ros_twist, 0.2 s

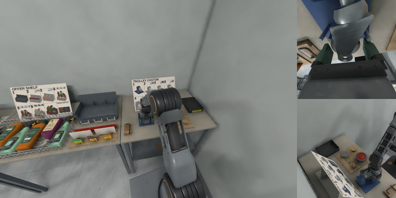R 528 4 878, 0 0 -100, -22 -98 0, 82. Base. Camera 22 141 1527, 74 -23 -63, -30 -96 0

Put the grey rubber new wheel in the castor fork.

twist: {linear: {x: -0.028, y: 0.009, z: 0.039}, angular: {x: 0.00, y: 0.00, z: 0.00}}
gripper: {position: 0.082}
cmd_vel: {linear: {x: 0.000, y: 0.000}, angular: {z: 0.00}}
